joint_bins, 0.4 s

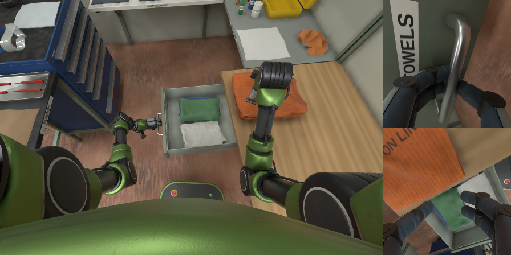R joints -2 8 131 -13 -94 -165, 519 -230 1003, 11 1 -99, -94 31 -10, 37, tips 0 -27 146, 12 27 147, -12 26 147. L joints 24 9 60 32 -74 -104, 510 207 683, 32 -89 -34, -12 32 -94, 0, tips 0 4 142, 12 -2 144, -12 -2 143. Torso joints 608. Base. Head 3 66. Camera 93 3 1590, 40 2 -91, 5 -100 0

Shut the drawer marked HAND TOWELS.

128 128 128 128 128 128 75 128 128 128 128 128 128 128 128 128 123 127 130 128 129 132 0 128 138 133 128 120 131 128 120 131 128 128 128 128 128 128
